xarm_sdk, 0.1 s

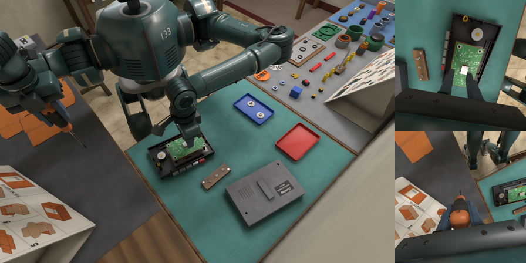R 291 -295 250, -3 0 -100, -3 100 0, 32. L 391 10 86, 1 -1 -100, -100 -8 -1, 28. Base. Camera 756 -77 676, -53 18 -83, 39 92 -5
right.set_servo_cartesian([291.4, -294.8, 250.2, -180.0, -1.7, -178.4])
right.set_gripper_position(244)
left.set_servo_cartesian([391.2, 10.0, 85.6, -179.6, -0.4, -85.6])
left.set_gripper_position(216)
base.move(0.0, 0.0, 0.0)

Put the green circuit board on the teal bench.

right.set_servo_cartesian([291.5, -294.6, 250.4, -180.0, -1.7, -178.4])
right.set_gripper_position(4)
left.set_servo_cartesian([382.2, 6.8, 84.9, -179.9, -0.5, -85.6])
base.move(-0.2, 0.0, 0.0)
